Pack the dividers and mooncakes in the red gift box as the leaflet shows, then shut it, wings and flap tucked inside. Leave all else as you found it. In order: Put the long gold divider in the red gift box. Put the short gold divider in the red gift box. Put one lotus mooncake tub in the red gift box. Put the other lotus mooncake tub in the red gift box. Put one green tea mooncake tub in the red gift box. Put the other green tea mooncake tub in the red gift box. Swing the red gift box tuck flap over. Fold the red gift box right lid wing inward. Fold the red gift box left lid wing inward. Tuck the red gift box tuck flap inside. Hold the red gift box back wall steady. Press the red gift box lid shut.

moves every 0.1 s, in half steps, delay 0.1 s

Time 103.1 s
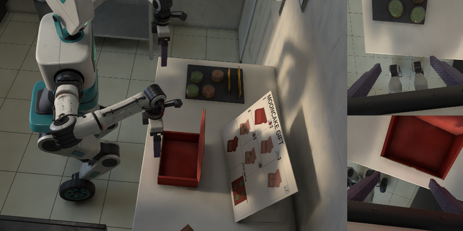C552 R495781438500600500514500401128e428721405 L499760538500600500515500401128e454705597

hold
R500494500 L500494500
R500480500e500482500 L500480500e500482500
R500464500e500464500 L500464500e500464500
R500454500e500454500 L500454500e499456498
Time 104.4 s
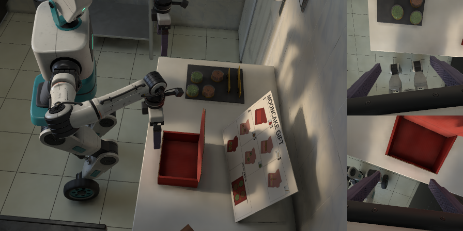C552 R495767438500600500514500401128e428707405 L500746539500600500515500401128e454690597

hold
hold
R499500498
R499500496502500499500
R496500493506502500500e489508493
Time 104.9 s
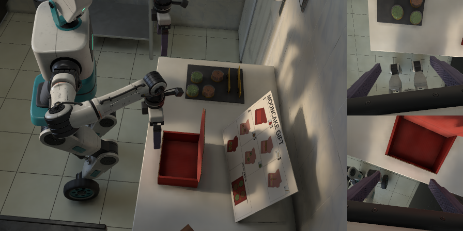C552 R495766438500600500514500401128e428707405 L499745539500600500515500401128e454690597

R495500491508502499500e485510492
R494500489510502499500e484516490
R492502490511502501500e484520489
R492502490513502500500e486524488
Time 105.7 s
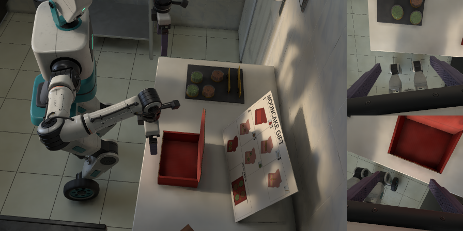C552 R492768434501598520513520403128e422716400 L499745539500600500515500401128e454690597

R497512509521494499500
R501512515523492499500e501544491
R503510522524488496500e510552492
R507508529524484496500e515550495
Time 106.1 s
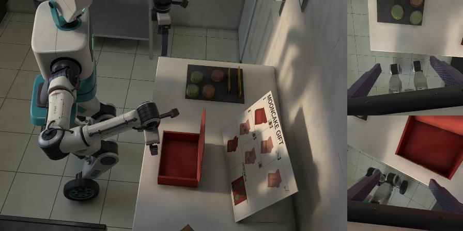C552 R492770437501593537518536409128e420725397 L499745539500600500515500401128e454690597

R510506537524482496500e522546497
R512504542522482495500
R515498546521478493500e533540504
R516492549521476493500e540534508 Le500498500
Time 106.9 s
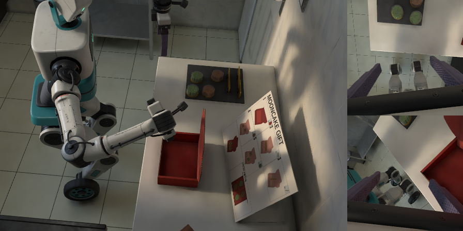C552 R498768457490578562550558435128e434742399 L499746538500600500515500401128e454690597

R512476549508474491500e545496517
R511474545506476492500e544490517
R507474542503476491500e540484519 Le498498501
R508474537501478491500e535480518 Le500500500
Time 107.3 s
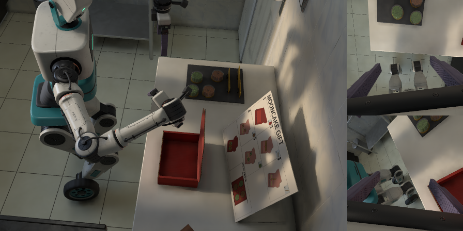C552 R500763468482575563565557450128e445741404 L499745538500600500515500401128e454690597

R507476534499480492500e532478519
R506476530499482492500e529478518
R504478524498484494500e522476516
R502480520498488494500e517474513
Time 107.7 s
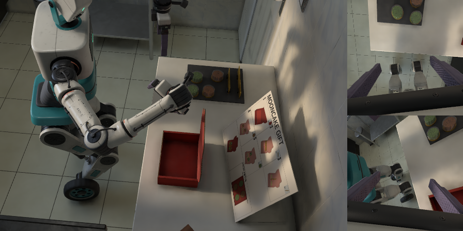C552 R502758475478577560575553460128e452736408 L499745538500600500515500401128e454690597

R503482516498490494500e512478511
R502484512498492494500
R501490508499494496500
R500494506499496498500
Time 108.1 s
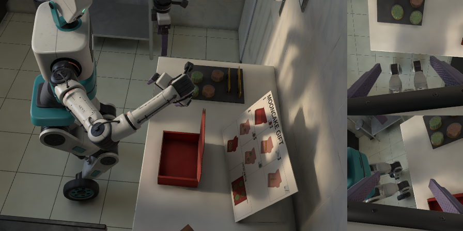C552 R502754478476579557580549465128e455732410 L499745539500600500515500401128e453691597

hold
hold
R500500500
B500500497
B500500491
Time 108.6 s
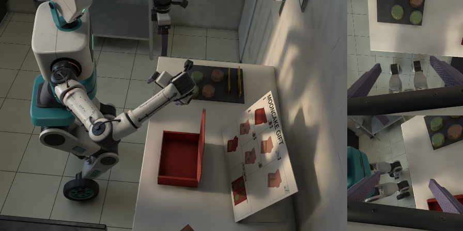C552 R502754478476579556580549466128e456731411 L499745538500600500514500401128e454691597

B500500483
B500500474
R499500498 L499500498 B500500466
B500500458
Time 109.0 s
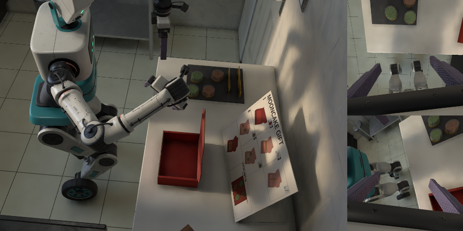C552 R499754472480579558578549461128e450731408 L500746532500600500508500400128e457691594

B500500451
B500500445
L499500498 B500500439
R499500498 B500500434
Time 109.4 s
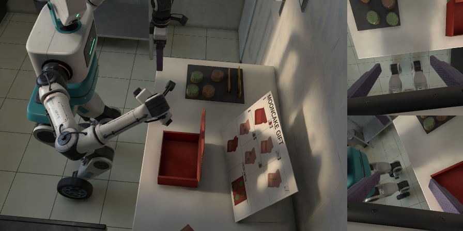C552 R488754455489579560571549449128e432731400 L498746514500600500493500400128e465691583

B500500429
B500500425
B500500422
R498500501 B500500420
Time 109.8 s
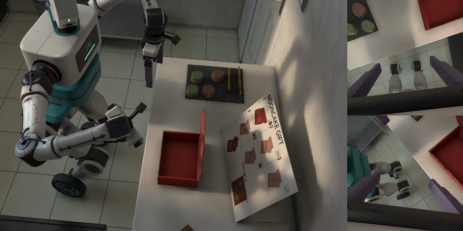C552 R469754435503579561558549435128e402731394 L492746491500600500471500404128e474691565

B500500419
B500500418
B500500418
L499500498 B500500420
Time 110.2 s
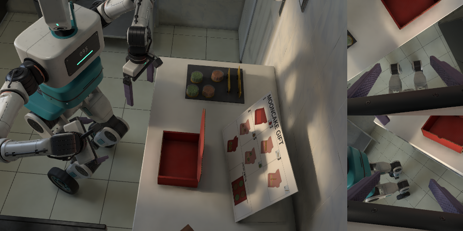C552 R442754419518579559540549423128e368731395 L479746467500600500448500415128e480691543

B500500423
B500500425
B500500429
B500500434
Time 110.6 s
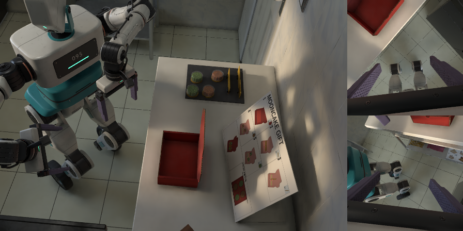C552 R414754409531579553521549415128e336731404 L461746447500600500430500429128e480691521

L503498501 B500500439
B500500445
R502500499 B500500452
B500500459
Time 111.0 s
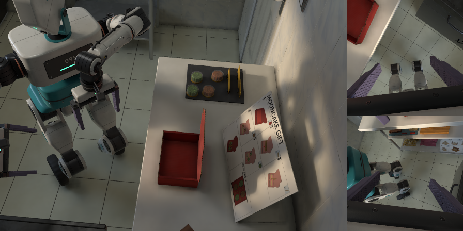C552 R392754407540579547506549413128e313731417 L445745436500600500418500443128e477691504

B500500466
B500500474
B500500482
R503500501 L503502501 B500500491
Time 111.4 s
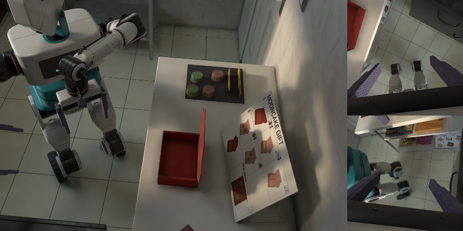C552 R380754407544579543497549413128e302731425 L435745431500600500413500451128e473691495

hold
hold
hold
hold
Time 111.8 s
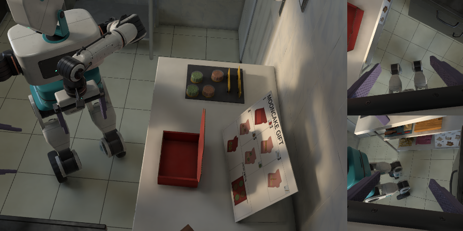C552 R379754407545579542496549413128e300731427 L435746431500600500412500452128e473691494

hold
B507500500
B518500500
B531500500
B543500500
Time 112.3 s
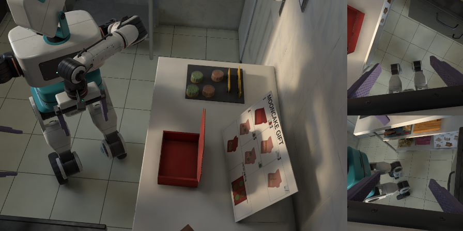C552 R382753403545579542496549413128e302731424 L437745427500600500412500452128e475691491

B552500500
B559500500
B562500500
B563500500
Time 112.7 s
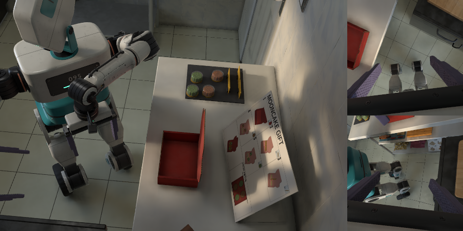C552 R393753382545579542496549413128e312731405 L449745406500600500412500452128e485691472

B561500500
B556500500
B549500500
B539500500
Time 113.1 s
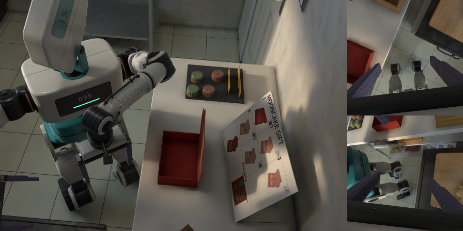C552 R406754359544579542496549413128e325731381 L461746383500600500412500452128e498691449

B528500500
B515500500
B504500503
B499500510
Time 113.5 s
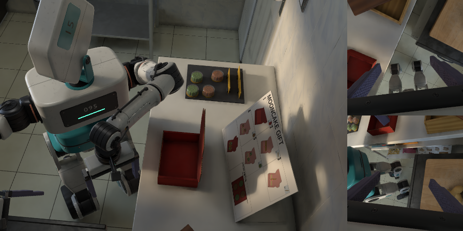C552 R411754350544579543496549413128e332731369 L467746373500600500412500452128e505691437

B499500522
B500500534
R504500499 L504500499 B501500545
R503500501 L503500501 B501500554
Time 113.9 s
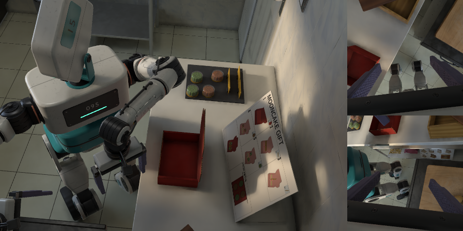C552 R420754350541579546503549413128e338731365 L474746378500600500417500445128e507691443

R503500501 L503500501 B501500562
B500500568
B500500573
B500500576
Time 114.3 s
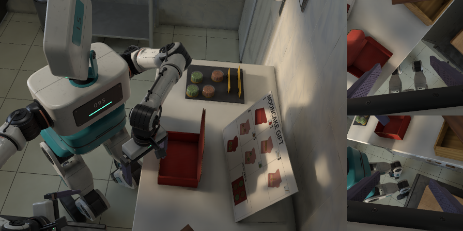C552 R445754352531579553520549415128e360731351 L492746390500600500429500430128e511691459

B500500577
R502500499 B500500575
B500500571
B500500566
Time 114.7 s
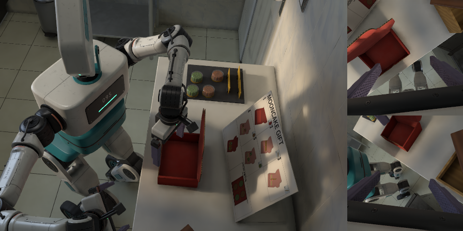C552 R473753361518579559539549422128e390731340 L510746409500600500447500415128e513691481

B500500559
R497500499 B500500550
B500500540
B500500529
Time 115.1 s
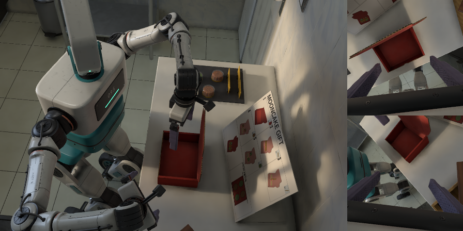C552 R491754372508579561552549430128e415731337 L519746425500600500462500407128e510691497

L499500498 B500500517
R497500499
hold
L497500499
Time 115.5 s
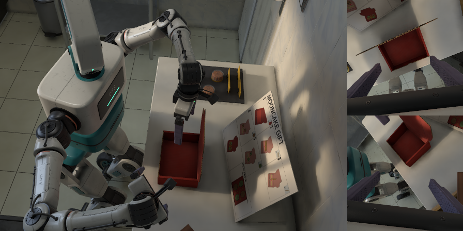C552 R495754375505579561555549432128e423731337 L521746429500600500466500406128e508691502

hold
L500500500
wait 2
R511498503504496494460 L503502522500506500460
R523494507508492487460 L506504551500512500460
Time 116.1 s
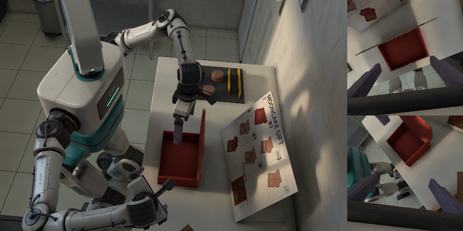C552 R495753375505579561555549432128e423731337 L521746429500600500466500406128e508691502

R536490513512488479460 L511506578500518500460
R545488515515486476500 L513508597500524500500e523500596
R549488515517484474460 L515508604501526502500e517504602
R547486516516484472460 L515508604503526501460e514512601
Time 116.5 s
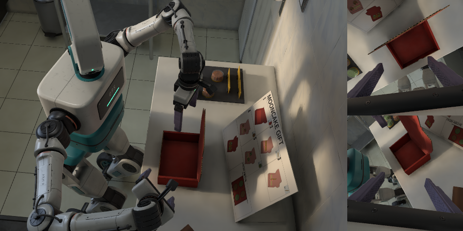C552 R502752377510572569567546442094e427733337 L523747444501600499454500411105e513691519

R547486516516484472460 L514508607503526501460e509518598
R547486514517484474460 L514510607503526501460e503524598
R549488515518484473460 L520512605503526501478e500530595
R547486516518484473467 L525516601503526501500e498534589
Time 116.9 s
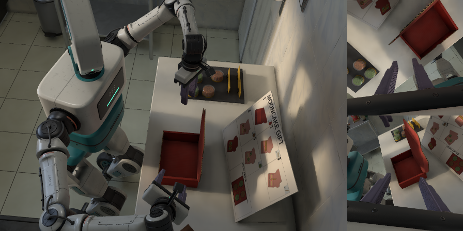C552 R513749381514560579582537457063e434735339 L526749468500600499437500422028e514695541

R547486514517484474500 L536522596502526499500e495540582
R545486515516484472500 L546530590502528499500e494544571
R545486515516484472500 L556538581503528501500e495544556
R546486512517484474500 L564542572503526501500
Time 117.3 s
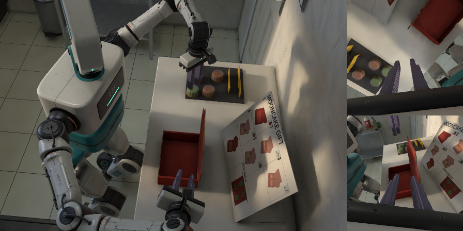C552 R523745384514545588593524473030e444738343 L533754489501600499422500437026e513703560

R546486512517484474500 L570546565502526499500
R542488513517484474500 L573548562500526500500
R533490512514486479500 L574548560500526500500
R526492508510490484500 L576546559501526497500e499526517
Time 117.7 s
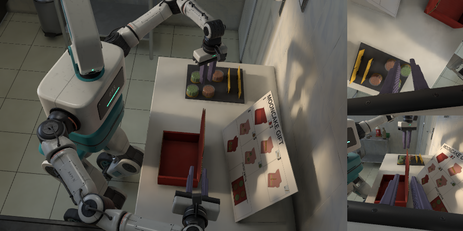C552 R532742387510531595599507487030e458739351 L548764504499600499411499454026e513713568

R514496504 L574546560501526497500e501520510
R504498501501500497500 L574546558501526497500
R500500500 L574548558501526497500
L576548559499526498500
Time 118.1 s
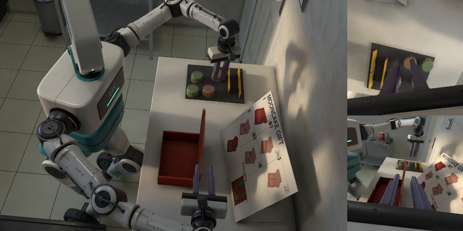C552 R536741388508526596600500492030e465738356 L564774517499600500404499472026e514719571

L576548559499526498500
L576546557501526497500
L574546558501526497500e518514477
L573544554499526498500e523514467
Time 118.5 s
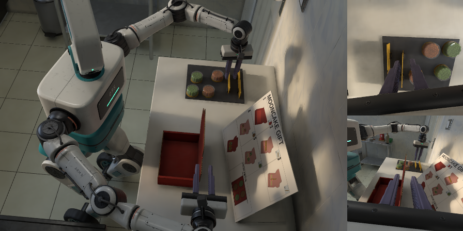C552 R536741388508526596600500492030e464738356 L580785531499600500400499492026e517724569

L561536545499520498500
L544528532501514496500
L526514515501508496500
L509502503
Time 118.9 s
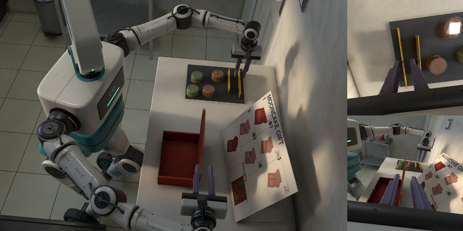C552 R536742388508526596600500492030e464738356 L593793541499600500400499507026e521728562

hold
hold
hold
hold
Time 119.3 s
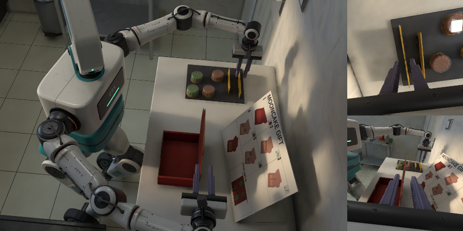C552 R536741388508526596600500492030e464738356 L594794542500600500400500508026e521728562

L501500497
hold
L501500497
hold
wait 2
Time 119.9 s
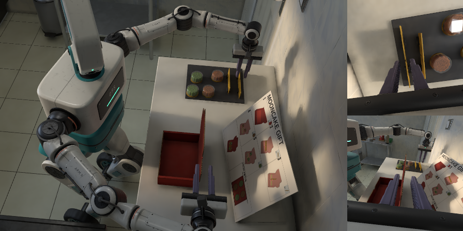C552 R536741388508526596600500492030e464738356 L594794542500600500400500508026e522728561

L499516498
L499534496
L499542496
L499540496
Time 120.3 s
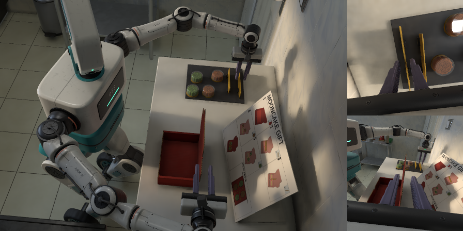C552 R536741388508526596600500492030e464738356 L594798541500600500400500508026e522730562

L499524498
hold
hold
L500500500500500500474
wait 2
